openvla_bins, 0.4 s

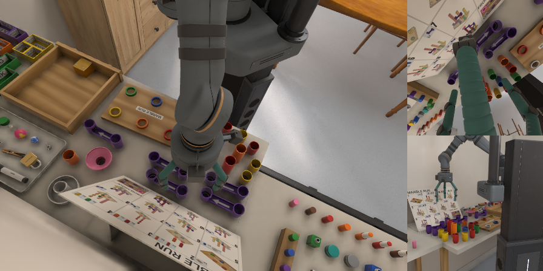R -33 100 623, -11 49 87, -87 -47 15, 128. Base. Camera 791, 11 -48 -87

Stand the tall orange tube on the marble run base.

128 128 128 128 128 128 255 179 49 177
